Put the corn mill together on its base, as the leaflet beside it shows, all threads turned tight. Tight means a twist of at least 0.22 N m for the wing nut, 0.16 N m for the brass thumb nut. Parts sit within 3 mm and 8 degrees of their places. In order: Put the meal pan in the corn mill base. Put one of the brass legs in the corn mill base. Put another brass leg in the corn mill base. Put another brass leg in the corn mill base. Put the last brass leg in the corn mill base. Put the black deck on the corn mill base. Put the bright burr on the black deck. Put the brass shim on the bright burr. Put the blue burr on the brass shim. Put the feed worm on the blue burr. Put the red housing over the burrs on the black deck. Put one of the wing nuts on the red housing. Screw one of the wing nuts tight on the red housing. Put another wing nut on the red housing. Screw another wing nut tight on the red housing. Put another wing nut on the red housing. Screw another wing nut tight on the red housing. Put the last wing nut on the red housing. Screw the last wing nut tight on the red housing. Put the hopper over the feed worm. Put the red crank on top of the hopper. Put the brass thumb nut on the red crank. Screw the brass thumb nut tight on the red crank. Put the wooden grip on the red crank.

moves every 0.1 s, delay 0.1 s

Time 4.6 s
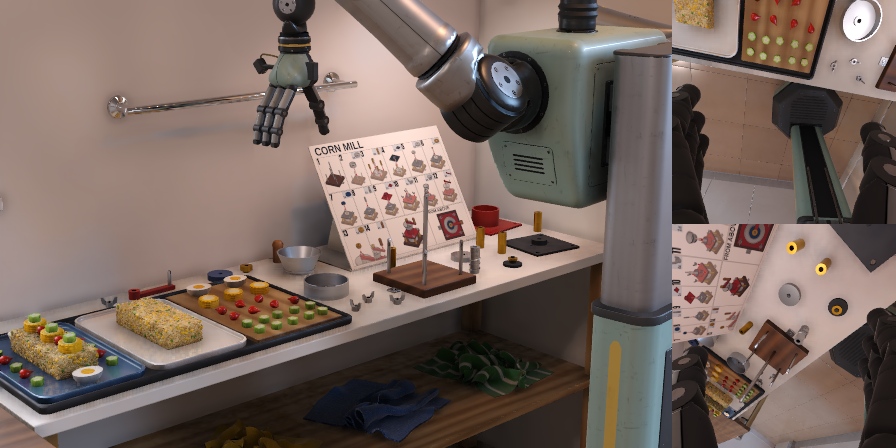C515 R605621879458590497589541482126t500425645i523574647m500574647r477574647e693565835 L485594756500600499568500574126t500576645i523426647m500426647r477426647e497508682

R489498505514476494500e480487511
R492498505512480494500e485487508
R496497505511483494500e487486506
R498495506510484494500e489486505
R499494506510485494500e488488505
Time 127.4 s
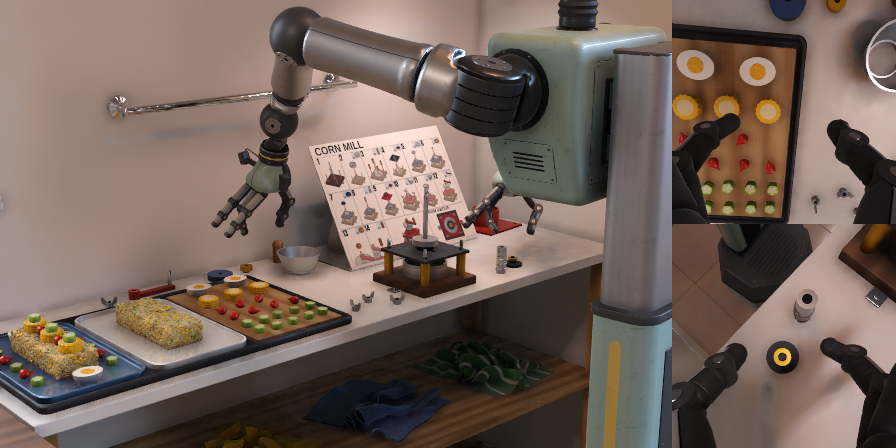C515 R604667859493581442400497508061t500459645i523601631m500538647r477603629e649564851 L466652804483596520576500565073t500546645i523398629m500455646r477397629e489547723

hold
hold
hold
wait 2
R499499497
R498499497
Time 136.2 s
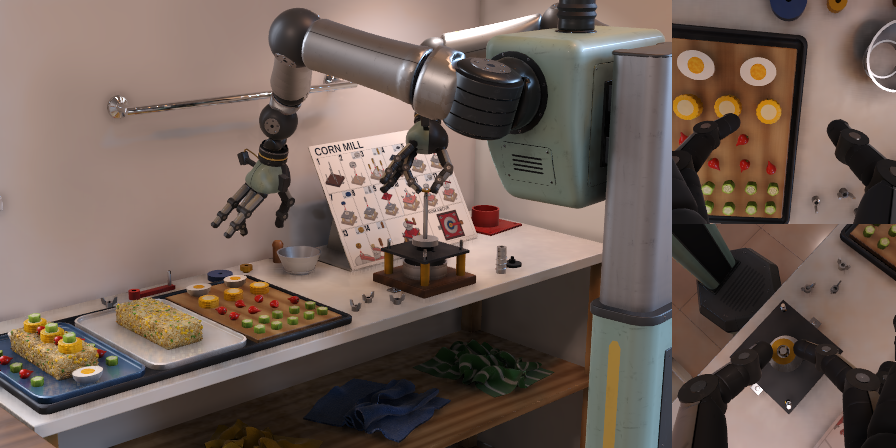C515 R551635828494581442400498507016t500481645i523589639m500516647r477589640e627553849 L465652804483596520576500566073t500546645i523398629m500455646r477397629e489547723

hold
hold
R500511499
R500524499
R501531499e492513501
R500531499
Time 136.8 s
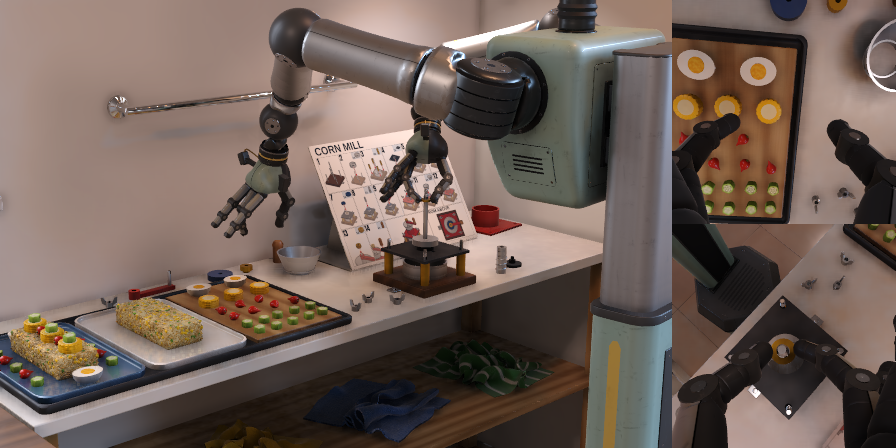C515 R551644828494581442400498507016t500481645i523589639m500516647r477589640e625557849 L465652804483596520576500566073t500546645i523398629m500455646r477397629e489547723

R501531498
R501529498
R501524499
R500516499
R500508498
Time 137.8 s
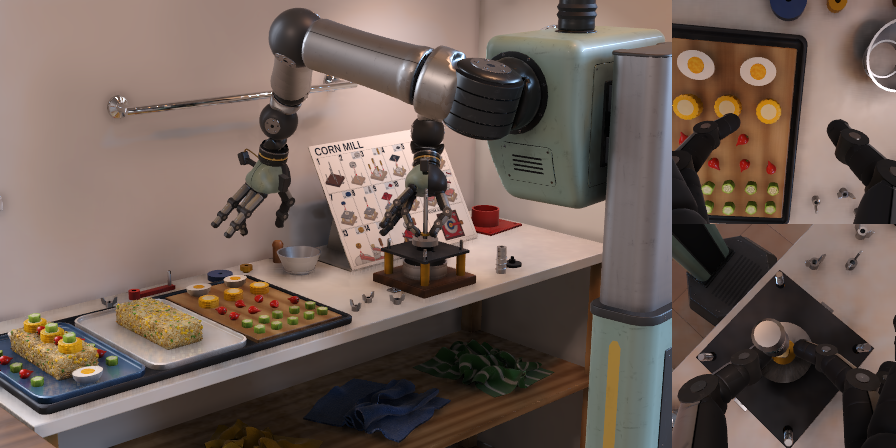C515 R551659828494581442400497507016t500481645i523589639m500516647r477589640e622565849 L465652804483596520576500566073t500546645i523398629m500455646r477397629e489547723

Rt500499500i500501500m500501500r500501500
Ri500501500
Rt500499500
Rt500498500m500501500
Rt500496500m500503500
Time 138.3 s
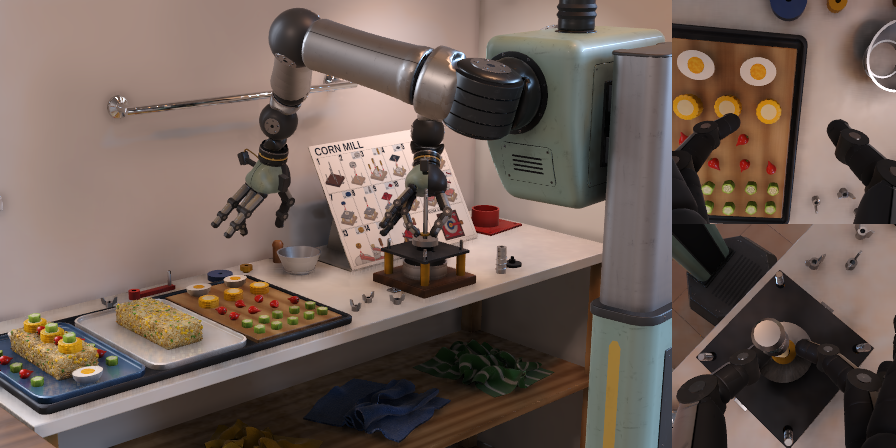C515 R551659828494581442400498507019t500480645i523590639m500517647r477589640e622565849 L465652804483596520576500566073t500546645i523398629m500455646r477397629e489547723

Rt500492499i500504497m500507499r500505496
Rt500491499i500508494m500509499r500510493
Rt500492500i500510492m500509500r500507495
Rt500495500i500509493r500512490
Rr500508493
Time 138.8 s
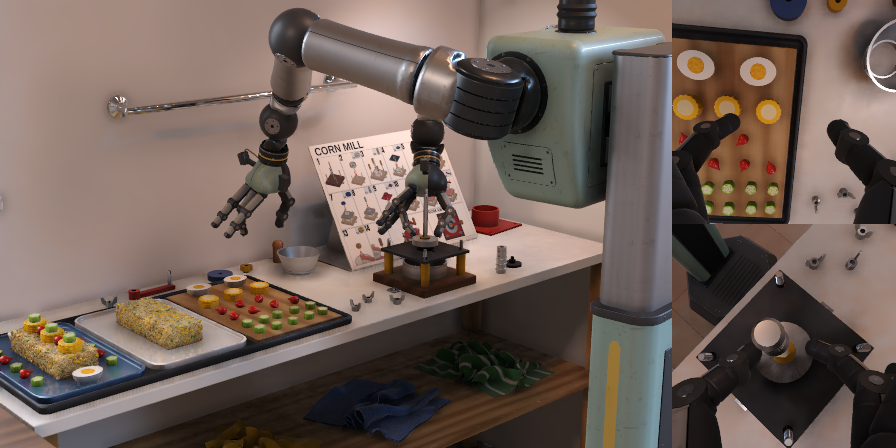C515 R551659828494581442400498507039t500470645i523599632m500528647r477595636e622565849 L465652804483596520576500565073t500546645i523398629m500455646r477397629e489547723

Rr500507494
R500498499i500501499
R501496502i500501499
R502486510r500504496
R503477518503500500500
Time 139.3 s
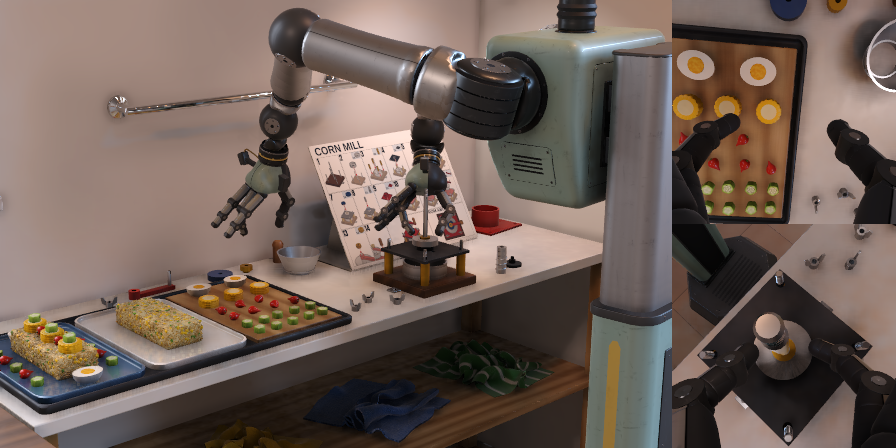C515 R551658829494581442400498507041t500469645i523602629m500529647r477600631e622564849 L465652804483596520576500565073t500546645i523398629m500455646r477397629e489547723

R504475525516501499500
R507479528530500497500r500504496e505465497
R507483525536494498500r500504496
R505489521533486500500
R504494519525477501500
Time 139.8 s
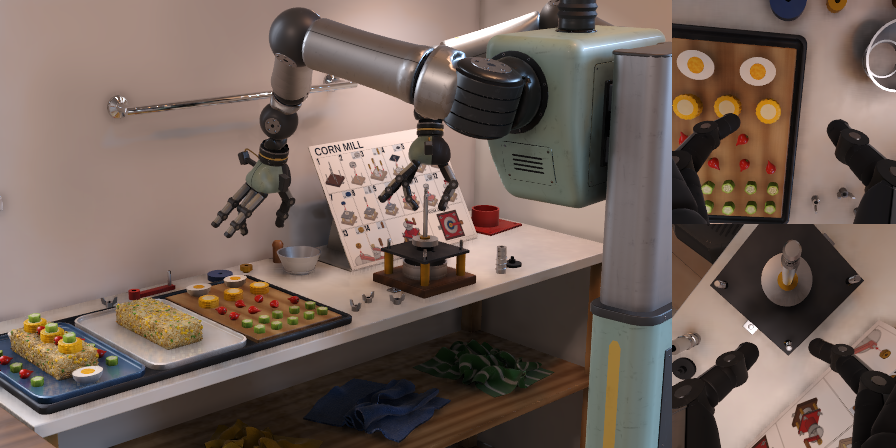C515 R554647844497598481400497500042t500469645i523602629m500529647r477600632e626550849 L466652804483596520576500566073t500546645i523398629m500455646r477397629e489547723

R505496518515469502500
R506497519507464501500
R508497519503462500500e503501501
R511497516501461500500e505500501
R513498514500461500500e509502502
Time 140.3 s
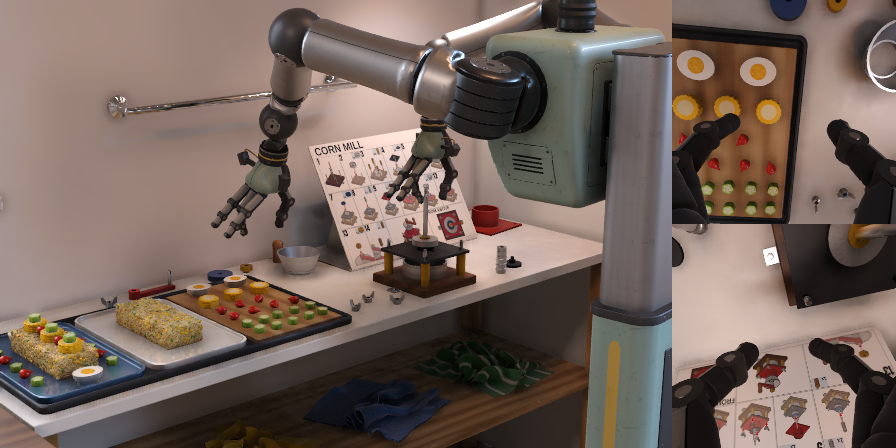C515 R557646855498600500419499441042t500469645i523602629m500529647r477600632e626544847 L465652804483597520576500565073t500546645i523398629m500455646r477397629e489547723

R514498512500461500500e509503502
R516499510501461500500
R518499508501461500500e512502502
R518499506500461500500e514505503
R519500505500461500500e512501501
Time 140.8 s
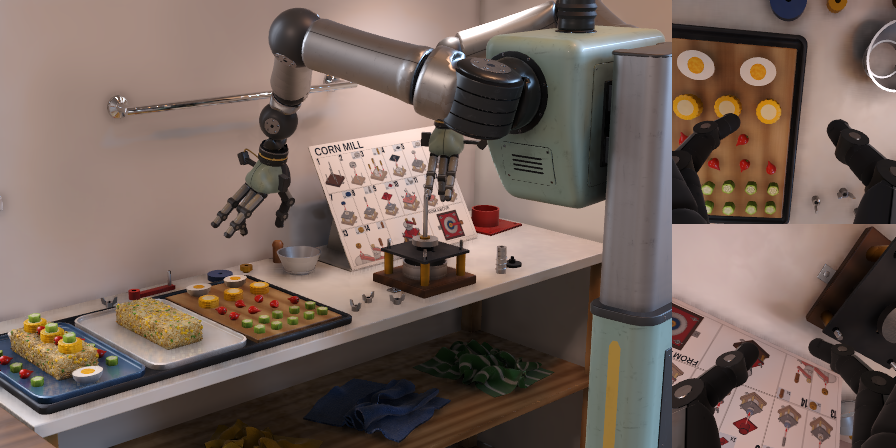C515 R566646862498600500481500402042t500469645i523602629m500529647r477600632e634544848 L465652804483596520576500565073t500546645i523398629m500455646r477397629e489547723

R519500504501460500500e513502501
R519500502501461500500e515506502
R519500501500461500500
R520500500500461499500
R520500499500461500500e514504500
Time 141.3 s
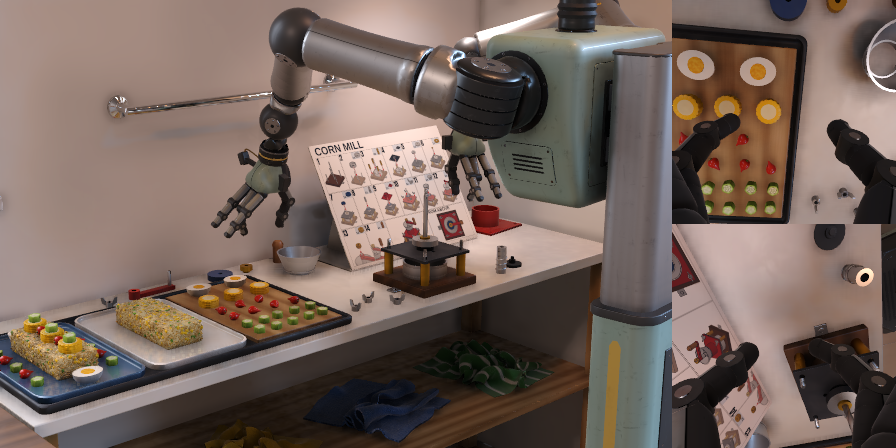C515 R576646864499600500553501415042t500469645i523602629m500529647r477600632e644546849 L466652804483596520576500565073t500546645i523398629m500455646r477397629e489547723

R520500499500460500500e517506500
R521501499500461500500e515503499
R520500499500461500500e514498498
R520500497500461500500e515500498
R522501497501461500500e517509499
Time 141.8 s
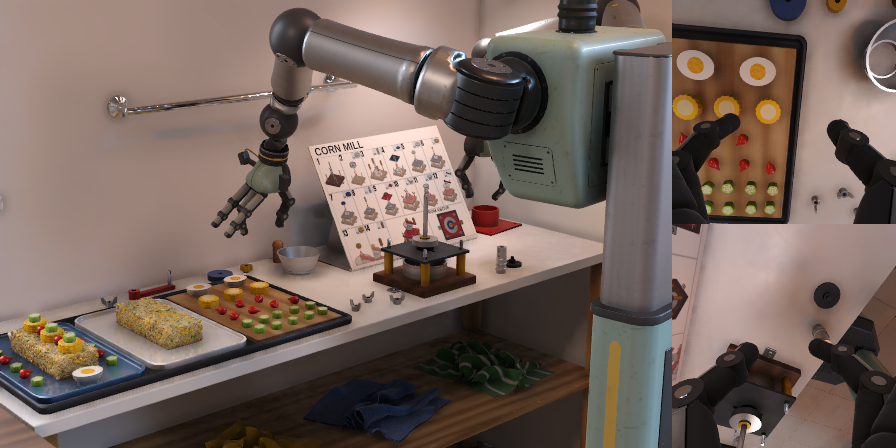C515 R587647864499600500596501474042t500469645i523602629m500529647r477600632e654547848 L466652804483596520576500565073t500546645i523398629m500455646r477397629e489547723

R523502497501461500500
R524502496500461500500
R525501496501461500500
R526501494505464502500
R526501493510469506500e548525485
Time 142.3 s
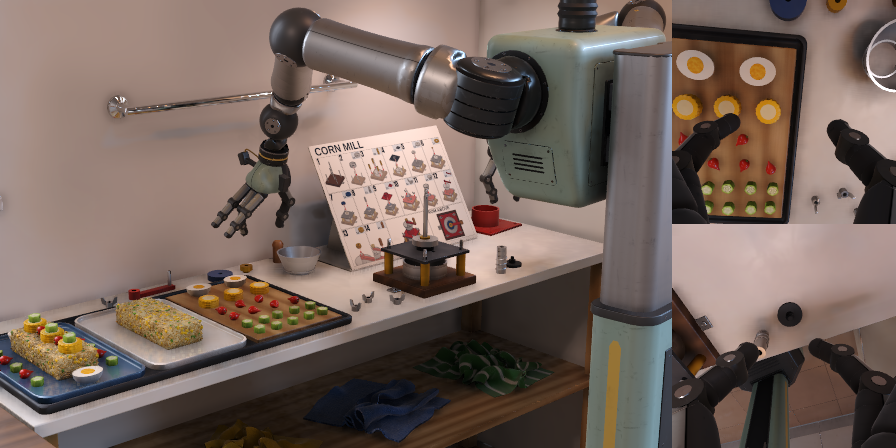C515 R601648863499600502589500546042t500469645i523602629m500529647r477600632e667551846 L466652804483597520576500565073t500546645i523398629m500455646r477397629e489547723

R527502492513480509500e561537476
R525502494514493511500
R514500496509500507500
R504499498503501502500
hold
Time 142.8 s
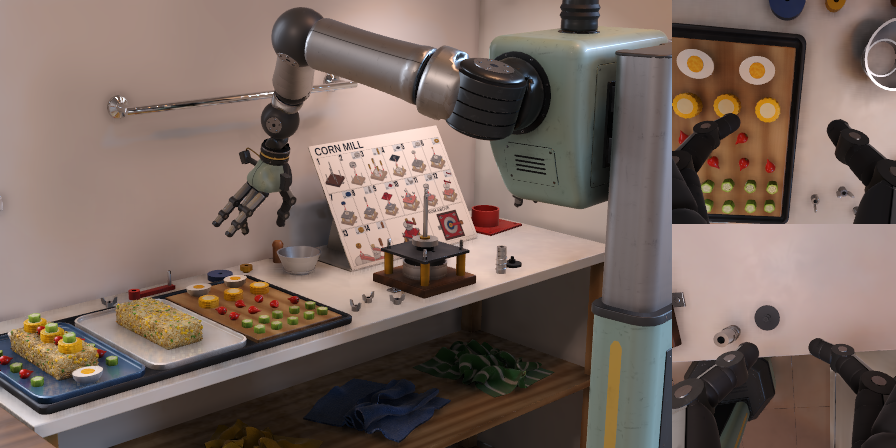C515 R612649861483596520576500565042t500469645i523602629m500529647r477600632e694567834 L466651804482596520576500565073t500546645i523398629m500455646r477397629e489547723

hold
R500499499
hold
R502498498
hold
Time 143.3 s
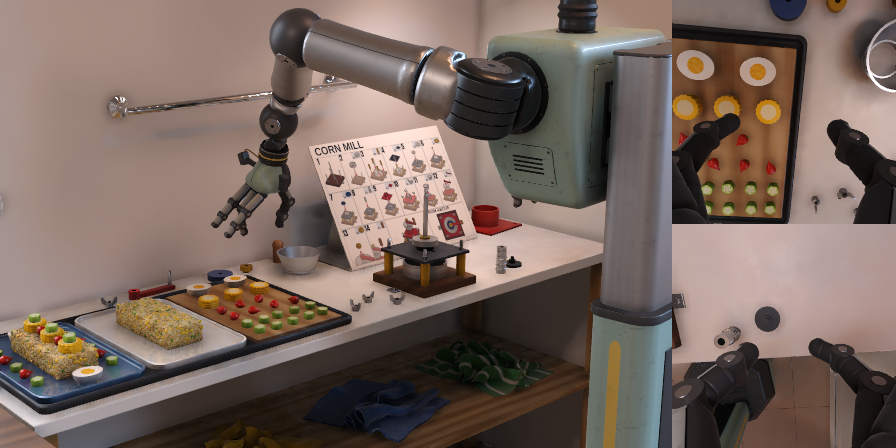C515 R612650861483597520576500565042t500469645i523602629m500529647r477600632e694567834 L466652804483596520576500565073t500546645i523398629m500455646r477397629e489547723

hold
hold
hold
hold
R489491491
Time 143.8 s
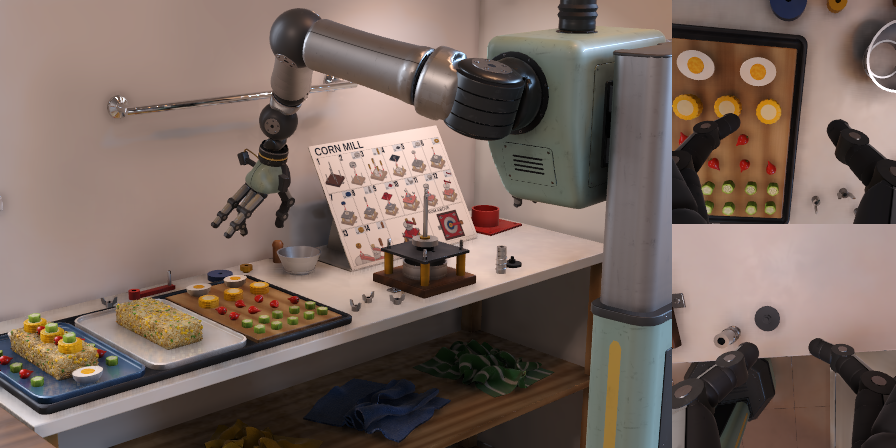C515 R612650861483597520576500565042t500469645i523602629m500529647r477600632e694567834 L465652804483597520576500566073t500546645i523398629m500455646r477397629e489547723

R476483483
R467478477
R462475474
R461473474
R461473474
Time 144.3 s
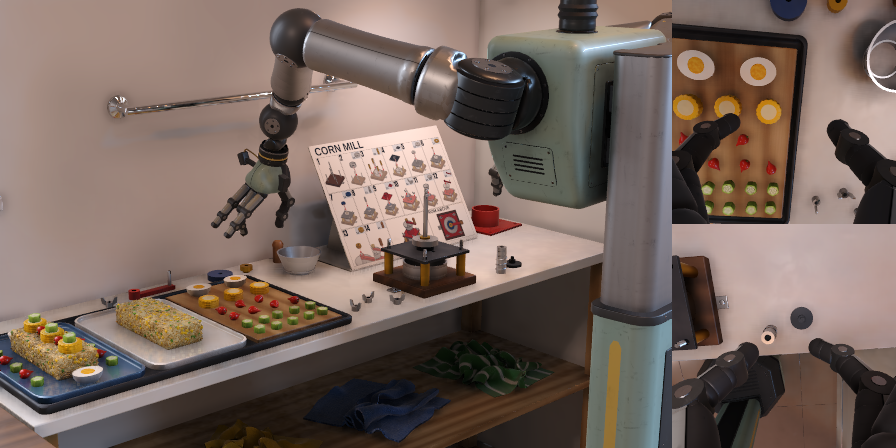C515 R596639851483597520576500565042t500469645i523602629m500529647r477600632e682557841 L465652804483597520576500566073t500546645i523398629m500455646r477397629e489547723

R461474473
R461474473e450468507
R464475475e454466501
R467477478e459470498
R474483482e468475495
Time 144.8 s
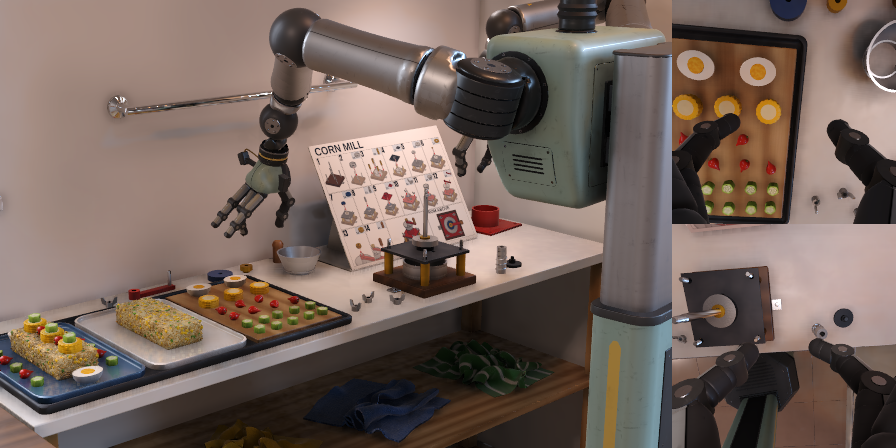C515 R575626837483597520576500565042t500469645i523602629m500529647r477600632e656540846 L465652804483596520576500565073t500546645i523398629m500455646r477397629e489547723

R482488487e477479493
R492493493e488488496
hold
hold
hold
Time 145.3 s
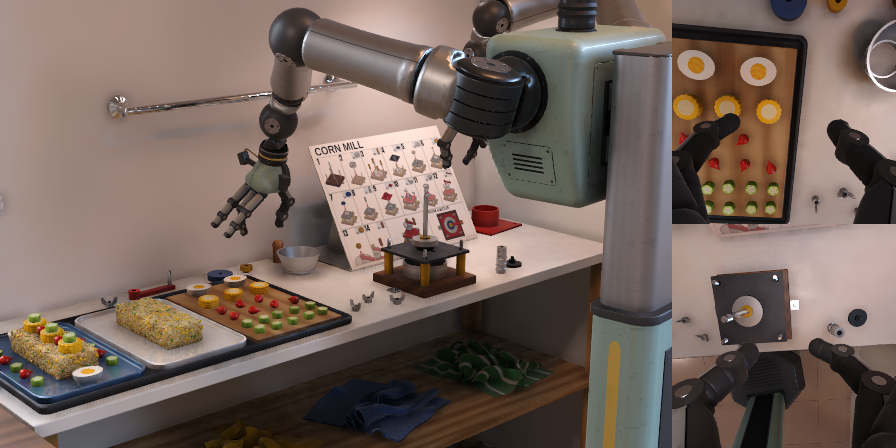C515 R568621833483597519576500565042t500469645i523602629m500529647r477600632e646530844 L465652804483596520576500566073t500546645i523398629m500455646r477397629e489547723

hold
hold
R500499499
R499499499
hold
R500499499
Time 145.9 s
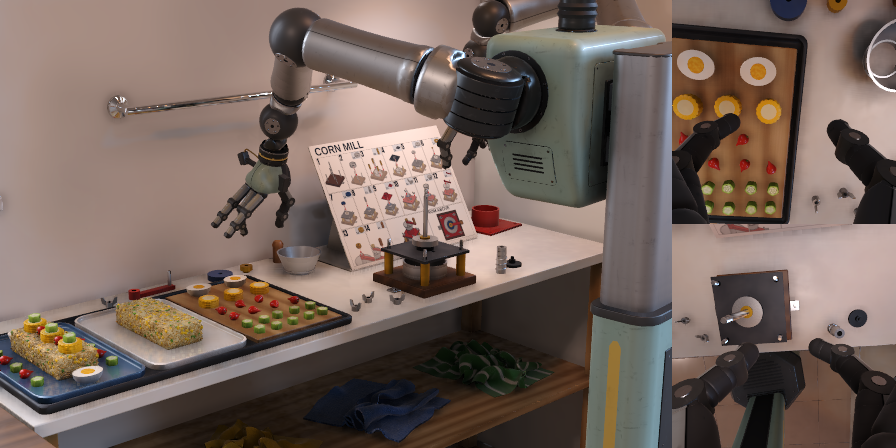C515 R568621833483597519576500565042t500469645i523602629m500529647r477600632e646531844 L465652804483596520576500565073t500546645i523398629m500455646r477397629e489547723

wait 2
L500499498
L500499496 B501499499
L499499493 B502498498
L499499491 B504496498
L499500490500499500500 B505495497
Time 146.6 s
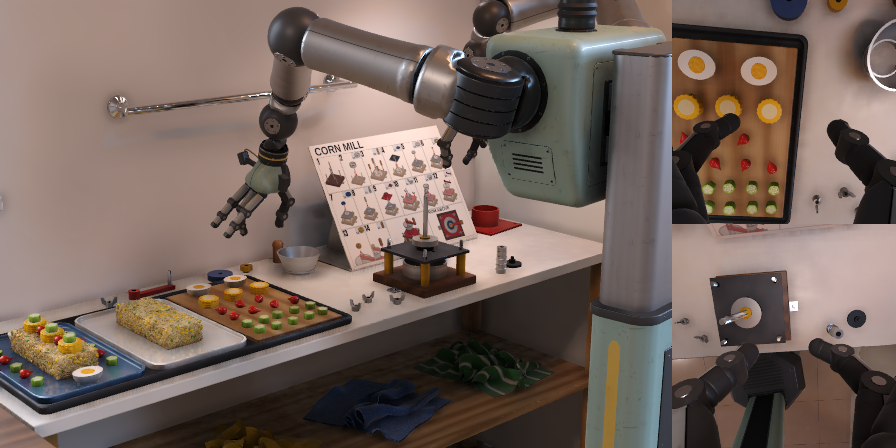C515 R569621834483597519576500565042t500469645i523602629m500529647r477600632e646531844 L465652803483596520576500565073t500546645i523398629m500455646r477397629e489546723

L498500488 B506494496
L498499485 B506493496
L497498482500499500500 B507492496
L497499481 B508492495
L497499480500499500500 B509491494
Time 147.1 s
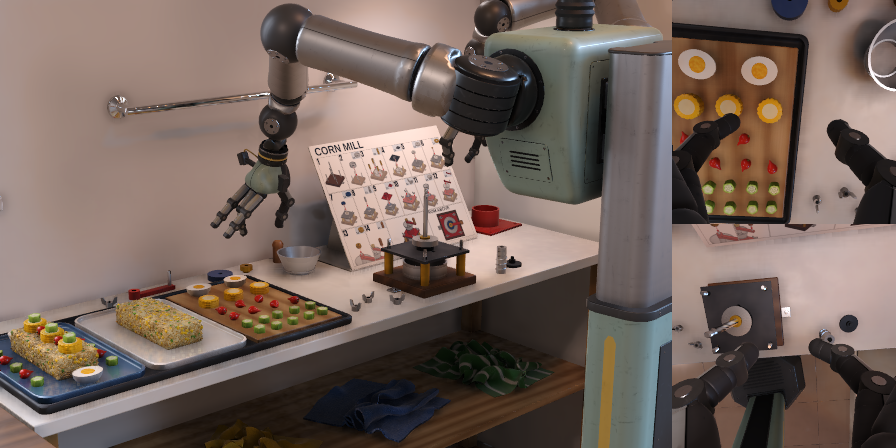C515 R570621840484597520577500564042t500469645i523602629m500529647r477600632e648531849 L465652803483596520576500565073t500546645i523398629m500455646r477397629e486545723

L497500479 B510490493
L496500477500498500500 B511489493
L496499477500498500500 B511489493
L496499477 B511489493
L496499475500499500500 B511489492
